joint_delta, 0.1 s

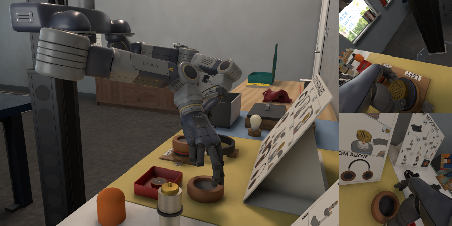R joints 64 92 -103 103 52 -85 105, 483 -378 64, 0 0 -100, 51 -86 0, 95, tips 15 -8 124, 24 102 126, 6 102 125, -10 40 66, -21 40 59. L joints 10 82 -91 61 120 -85 -93, 450 -27 51, 0 -1 -100, 76 65 0, 44, tips 17 -17 124, 24 -76 125, 7 -77 125, -10 -43 56, -22 -42 51. Torso joints 484. Base. Camera 492 -1018 373, -15 96 -26, 99 16 1

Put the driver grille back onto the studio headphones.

R501503503501504498498499t500500500i500500500m500500500r500500500l499500500 L391518483373496349273485t501472493i499514497m499515496r500501501l500500500 T498 B500500500
